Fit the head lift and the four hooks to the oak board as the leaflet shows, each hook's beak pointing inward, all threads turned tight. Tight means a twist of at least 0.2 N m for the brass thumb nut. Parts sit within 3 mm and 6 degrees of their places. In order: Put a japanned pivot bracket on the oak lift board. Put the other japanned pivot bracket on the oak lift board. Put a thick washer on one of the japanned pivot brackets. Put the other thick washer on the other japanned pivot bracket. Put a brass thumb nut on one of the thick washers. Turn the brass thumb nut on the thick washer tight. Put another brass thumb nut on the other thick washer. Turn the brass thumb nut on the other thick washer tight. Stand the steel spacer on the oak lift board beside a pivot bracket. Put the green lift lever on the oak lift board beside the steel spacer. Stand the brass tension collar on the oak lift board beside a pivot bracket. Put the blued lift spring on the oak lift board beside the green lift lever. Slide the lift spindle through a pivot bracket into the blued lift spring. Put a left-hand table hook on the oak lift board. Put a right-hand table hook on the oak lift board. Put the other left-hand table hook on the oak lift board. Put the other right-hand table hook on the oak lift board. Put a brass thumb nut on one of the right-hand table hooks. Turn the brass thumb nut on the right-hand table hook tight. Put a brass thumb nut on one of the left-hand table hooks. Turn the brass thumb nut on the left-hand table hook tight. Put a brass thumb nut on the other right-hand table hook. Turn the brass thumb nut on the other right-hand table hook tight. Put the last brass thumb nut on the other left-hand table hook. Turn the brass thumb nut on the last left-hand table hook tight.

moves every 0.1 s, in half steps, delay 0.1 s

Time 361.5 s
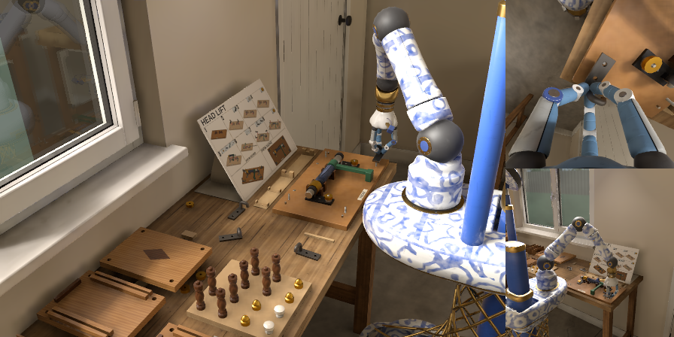C528 R603712660498600499411498546004t500491646i508505646m490505646e590591605

R500510500
R500510497
R502510499
R500510500
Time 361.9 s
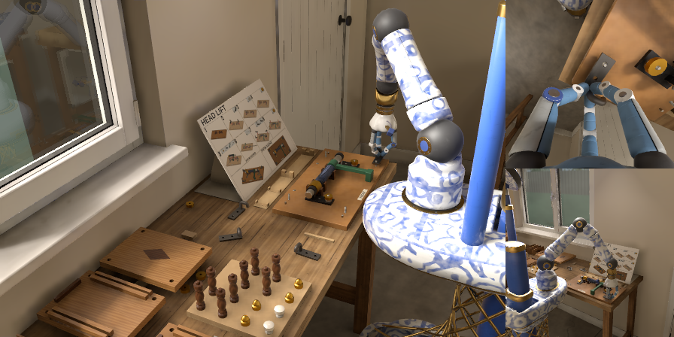C528 R603715660498600499411498546004t500491646i508505646m490505646e590592606

R498510501
R500508500
hold
hold
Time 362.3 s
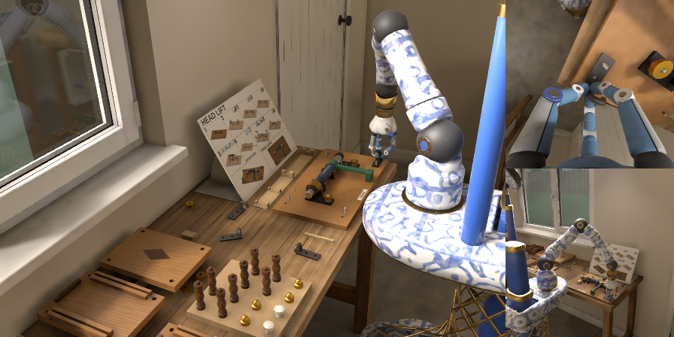C528 R603717660498600499411498546004t500491646i508505646m490505646e590593608

Rt500522486i472484477m528484477
Rt500511494i485491491m515492491
Rt500499500i499500500m501500500
Ri501500500m499500500
Rt500499499i501501499m499501499
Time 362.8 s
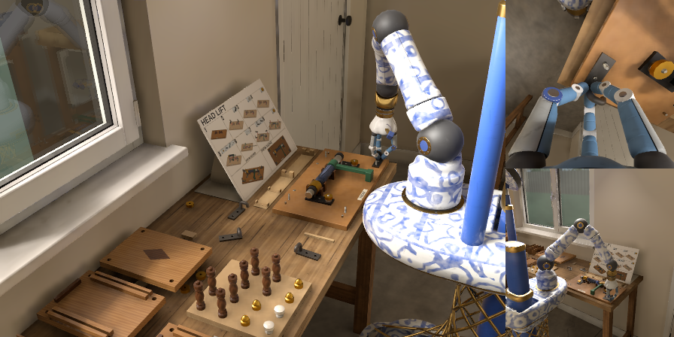C528 R603717660498600499411498546007t500489646i509505647m489506647e590593608

Rt500499499i501501499m499501499
Rt500497499i502501499m498501499
Rt500492500i508504499m494504500
Rt500494501i507504500
